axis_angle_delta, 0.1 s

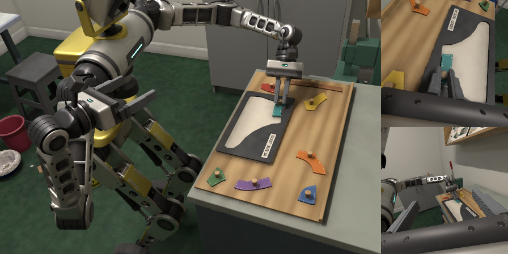R 246 -267 336, 46 89 -7, 89 -45 10, 110. L 520 109 45, -2 -70 -72, -100 1 2, 13. Base. Camera 631 -850 809, -31 68 -66, 94 31 -12

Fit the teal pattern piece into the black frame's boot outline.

right position: 0.0 0.0 0.0
left position: 0.1 0.1 -0.4; rotation: 0.02 -0.01 -1.00 0.2; gripper: 0.0
base: 0.0 0.0 0.0
